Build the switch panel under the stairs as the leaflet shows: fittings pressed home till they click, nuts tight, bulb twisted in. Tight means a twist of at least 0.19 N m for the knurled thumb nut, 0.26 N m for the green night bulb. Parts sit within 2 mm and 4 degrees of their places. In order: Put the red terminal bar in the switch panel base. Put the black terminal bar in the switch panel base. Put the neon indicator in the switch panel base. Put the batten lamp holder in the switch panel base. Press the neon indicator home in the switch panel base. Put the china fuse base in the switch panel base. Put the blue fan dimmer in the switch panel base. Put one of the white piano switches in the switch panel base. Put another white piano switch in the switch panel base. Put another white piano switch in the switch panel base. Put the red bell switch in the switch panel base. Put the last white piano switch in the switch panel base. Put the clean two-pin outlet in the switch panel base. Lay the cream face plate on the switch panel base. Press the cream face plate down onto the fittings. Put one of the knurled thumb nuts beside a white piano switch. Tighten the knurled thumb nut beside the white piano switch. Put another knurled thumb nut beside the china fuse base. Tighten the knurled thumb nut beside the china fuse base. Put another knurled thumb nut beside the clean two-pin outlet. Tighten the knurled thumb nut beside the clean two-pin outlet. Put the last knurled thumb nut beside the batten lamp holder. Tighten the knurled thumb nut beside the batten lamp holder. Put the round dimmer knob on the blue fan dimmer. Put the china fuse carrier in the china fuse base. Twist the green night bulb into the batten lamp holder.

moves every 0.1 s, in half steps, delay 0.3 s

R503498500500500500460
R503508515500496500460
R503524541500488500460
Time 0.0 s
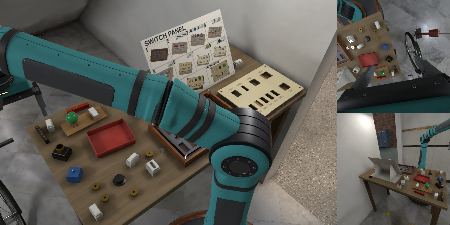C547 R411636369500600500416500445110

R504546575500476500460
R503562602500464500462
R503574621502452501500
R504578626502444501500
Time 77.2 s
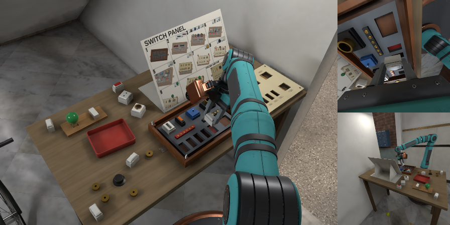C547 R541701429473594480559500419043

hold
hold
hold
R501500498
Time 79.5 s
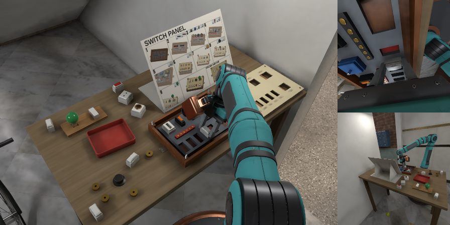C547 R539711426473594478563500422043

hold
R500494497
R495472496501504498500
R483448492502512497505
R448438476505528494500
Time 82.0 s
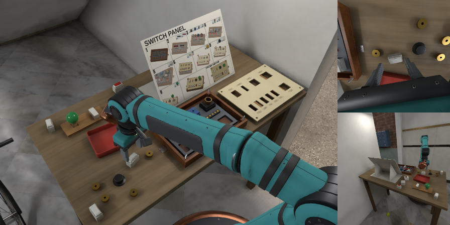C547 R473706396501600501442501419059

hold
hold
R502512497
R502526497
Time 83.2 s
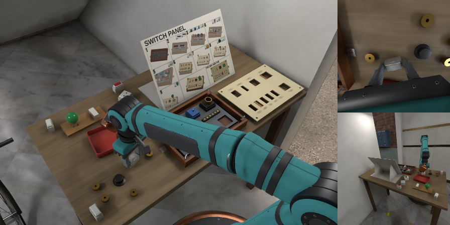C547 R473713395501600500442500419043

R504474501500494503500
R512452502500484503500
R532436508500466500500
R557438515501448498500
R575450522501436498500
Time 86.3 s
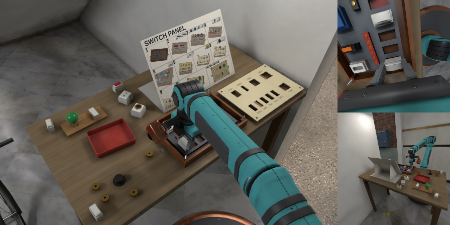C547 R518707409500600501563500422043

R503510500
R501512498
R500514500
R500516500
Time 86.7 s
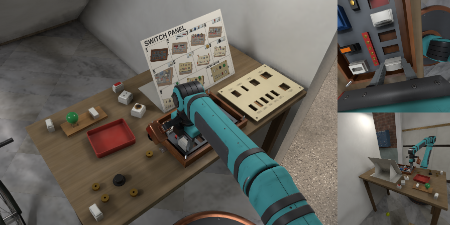C547 R518709409500600500563500422043

R500512500
R501510498
hold
hold
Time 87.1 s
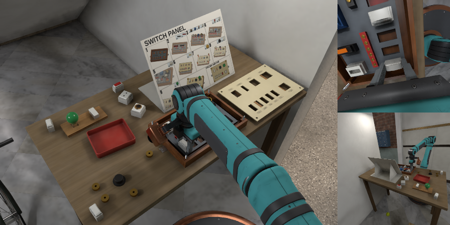C547 R518711409500600500563500422043

R500498500
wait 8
R500498500500500500514
R500498500500500500511
hold
hold
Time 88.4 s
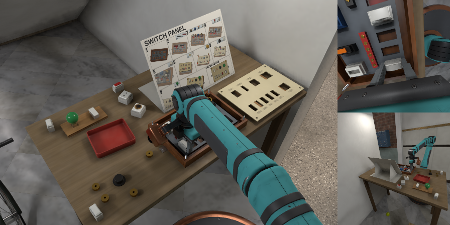C547 R518711409500600500563500422043

R503484500
R503460500
R490436487500500500505
R465422467
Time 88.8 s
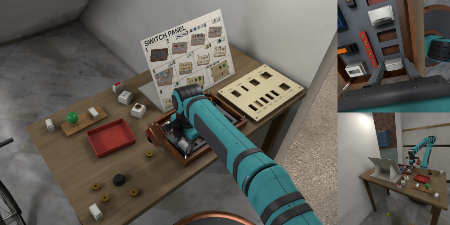C547 R518711409500600500563500422054

R441434445
R424458432
R416480423499498502500
R413492420
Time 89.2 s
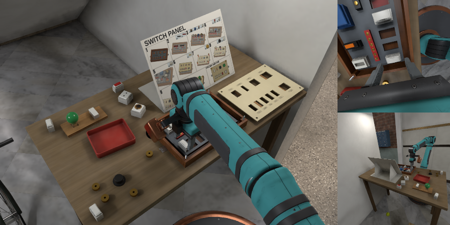C547 R515701406500600501563500422059

R411498419
R411500419499498502500
R410500420
R410500420
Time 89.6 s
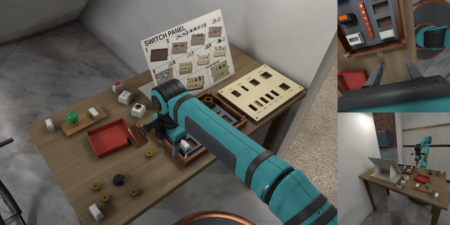C547 R500697393501600501563500422059

R407500418498498503500
R407500415
R400500410
R394500405499498502500
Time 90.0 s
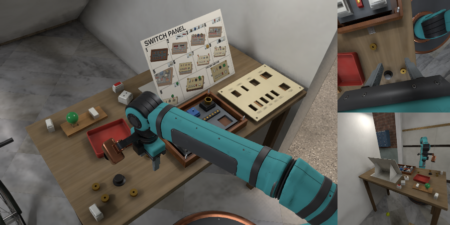C547 R484697379501600501564500423059

R389500401
R391502400
R406516412498498503500
R427534431
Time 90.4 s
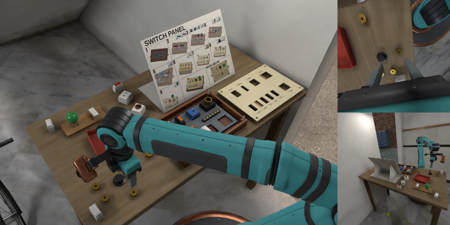C547 R467697364501600501565500424059

R455548457
R479552478
R493542492
hold
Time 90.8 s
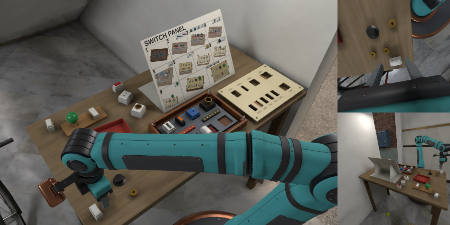C547 R451700350500600501565501424059

hold
hold
R501514498
R501528498
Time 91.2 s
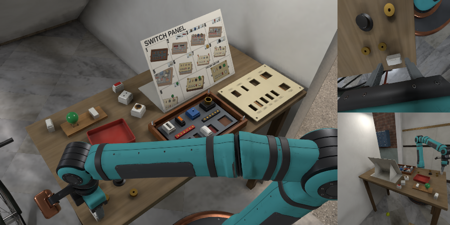C547 R449707348500600500565500424059

R502536497
R502530497
R501518498
R501508498500500500475
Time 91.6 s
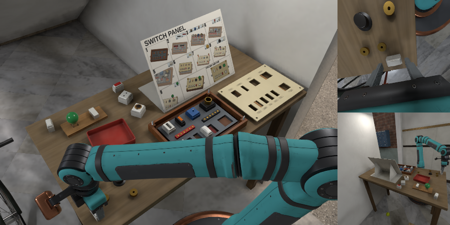C547 R449709348500600500565500424059

hold
hold
hold
R502494501
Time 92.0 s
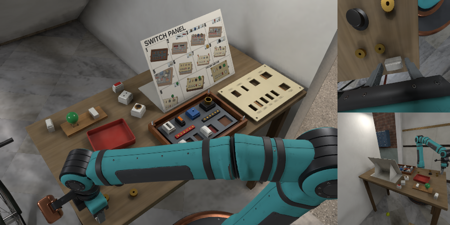C547 R449713348500600500565500424047

R505472504
R512444510
R541426532
R569422558
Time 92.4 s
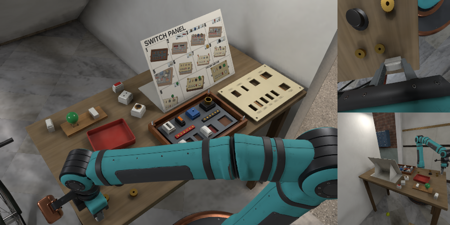C547 R449712348500600500565500424043

R596438582
R607456593501502498500
R610476596
R607486593
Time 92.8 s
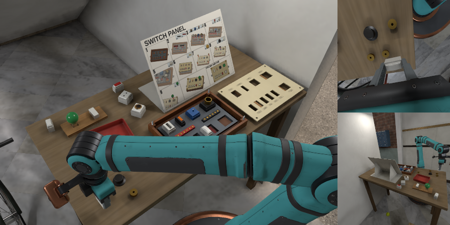C547 R459700356499600499565500424043

R604492588502502497500
R599496584
R594498581
R591500578503502500500
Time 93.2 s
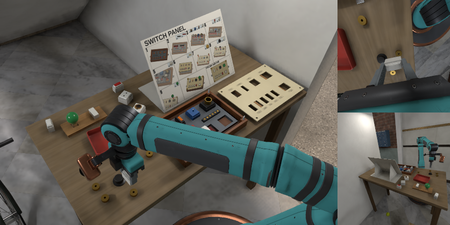C547 R478697373499600499565500424043

R588500578
R588500578
R588500578502502497500
R590500580
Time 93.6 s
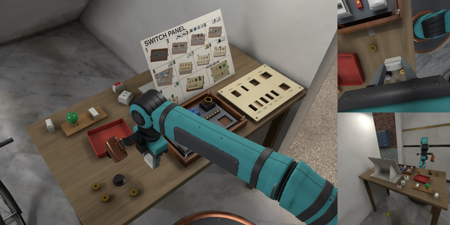C547 R494697387499600499564500423043

R592502581
R595504583
R592514581
R583530572
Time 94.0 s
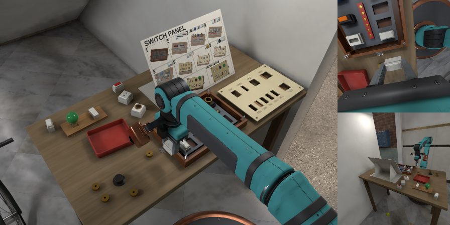C547 R509697400499600499563500422043

R566546555
R539554534
R517548514
R505530504501502498500
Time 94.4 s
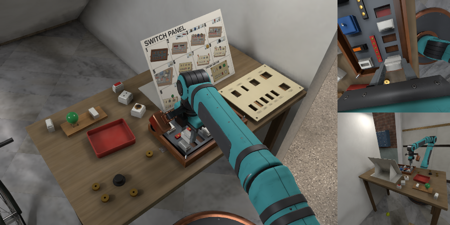C547 R523701413499600500563500422043

hold
hold
hold
hold
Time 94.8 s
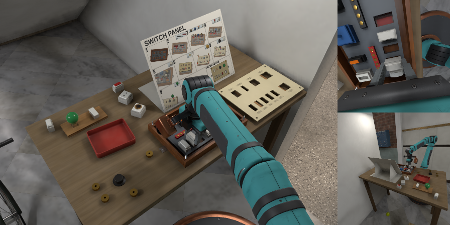C547 R525707415500600500562500422043

R501502498
R501504498
R501508498
R501510498
R501512498
R501514498
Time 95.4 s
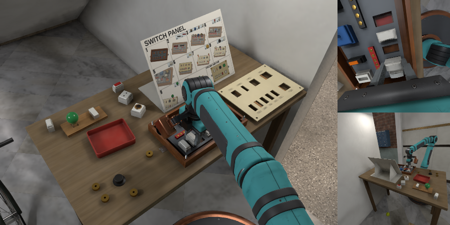C547 R525708415500600500562500422043

R501514498
R501512498
R500508500
hold
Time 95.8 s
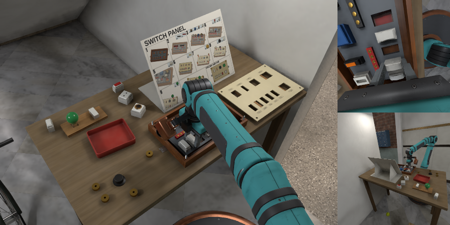C547 R525711415500600500562500422043

R501504498
hold
hold
R500498500
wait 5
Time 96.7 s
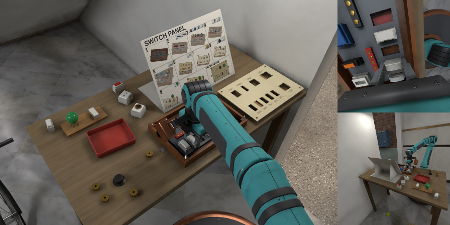C547 R525711415500600500562500422043

hold
hold
R501498498500500500514
R501498498500500500511
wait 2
R500492500
R500468500
R490444502500504500505
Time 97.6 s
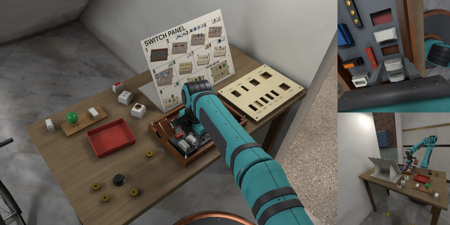C547 R525711415500600500562500422054

R453434514500514500500
R410442526500528500500
R374464535500540500500
R359482541499548502500
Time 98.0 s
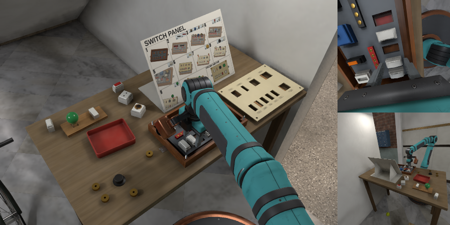C547 R524705415500600500561500421059

R356494546500554503500
R355498553500560503500
R360500562500564503500
R366500572500568503500
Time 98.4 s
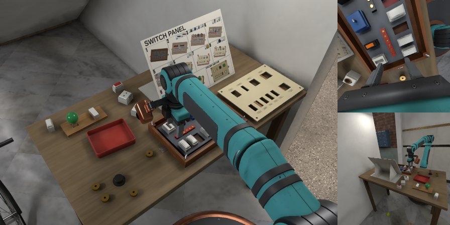C547 R503699421501600500541500409059

R376500585500570503500
R384498597502570501500
R397500612502568501500
R411500624502568501500
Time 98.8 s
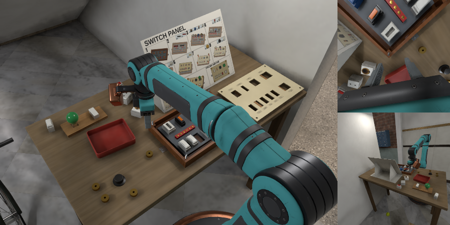C547 R479699433501600500503500400059

R429500633500566503500
R442498640500562503500
R452500643502556501500
R459504641502550501500
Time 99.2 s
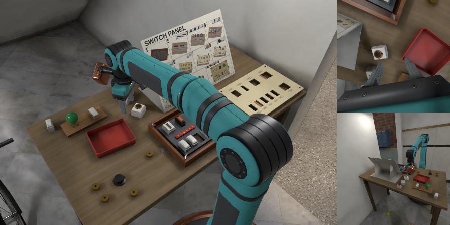C547 R463699450501600500466500406059

R464514628501542498500
R472522608500532500500
R480534573503520500500
R489538542
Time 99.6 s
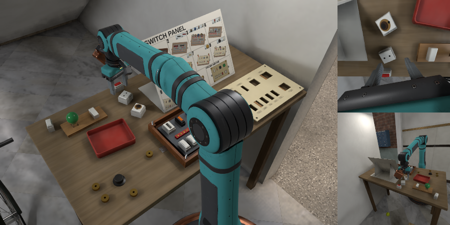C547 R452700477500600500433499426059

R495528516
R499512504500500500500
hold
hold
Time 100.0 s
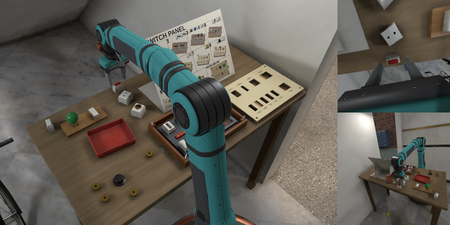C547 R449705490500600500425500434059

hold
hold
hold
R500496497
hold
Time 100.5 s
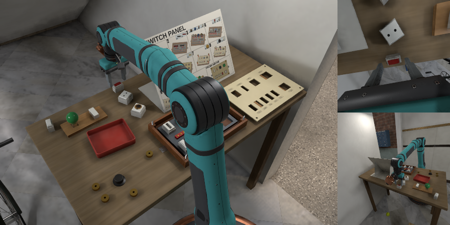C547 R448707490500600500425500434059

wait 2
R501512496
R502526494
R504534495
R502530497
R502518497
R500508497502500501475
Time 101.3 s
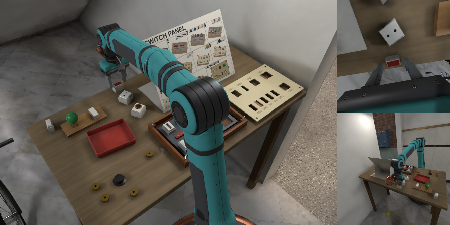C547 R449711490500600500425500434059

hold
hold
hold
hold
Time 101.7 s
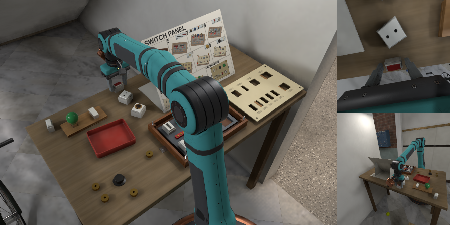C547 R449713490500600500425500434059

hold
hold
hold
R501492498
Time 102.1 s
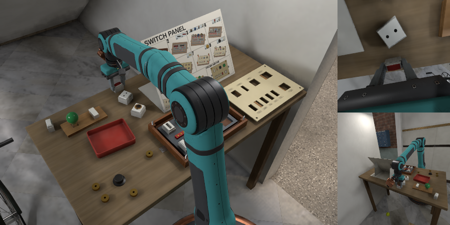C547 R449713490500600500425500434043

R500468497
R503442493
R512418466500492500500
R522414433500482500500
R534430397500472500500
R544456371500464500500
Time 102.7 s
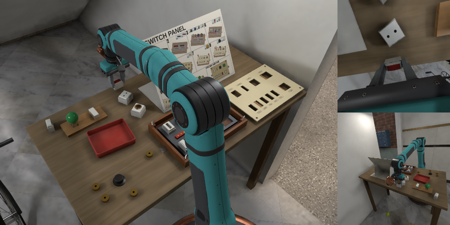C547 R449708490500600500425500434043

R551480359498458499500
R555490354498452499500
R562496358498448499500
R570498361500444500500
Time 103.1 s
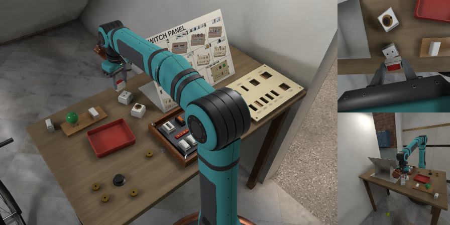C547 R456697469500600501441500420043

R583498367500442500500
R596498377498440499500
R612498392498440499500
R624500409498440499500
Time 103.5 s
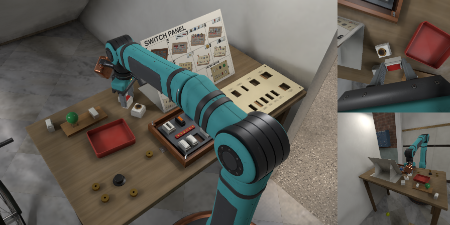C547 R468696445500600501470501404043

R638498433498440499500
R646498455498440499500
R652498483498442499500
R654498503501444498500
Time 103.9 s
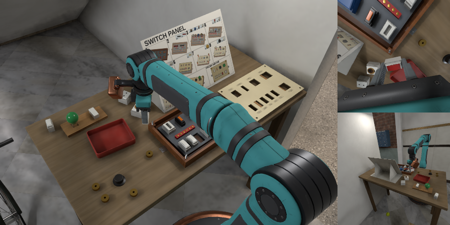C547 R489696428500600500507500400043

R655498514501448498500
R656498520500454497500
R656500522500458497500
R649504525501464496500
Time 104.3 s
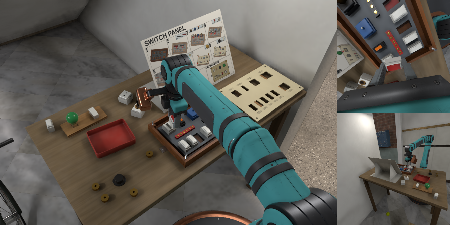C547 R515696426498600500541501409043

R622522521501474496500
R588542514501486496500
R551554510
R525552504
